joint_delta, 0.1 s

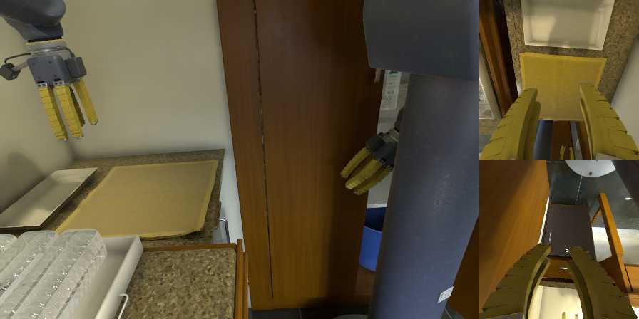R joints -30 12 -31 132 37 -79 -11, 214 4 210, 30 57 -76, -88 47 0, 31. L joints 41 95 -54 109 118 -92 -61, 375 622 462, -1 -1 -100, 97 -24 0, 71. Camera -290 501 639, 84 -30 -45, -38 -92 -9

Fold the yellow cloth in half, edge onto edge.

R500500500500500500500499 L487490497489484513588464
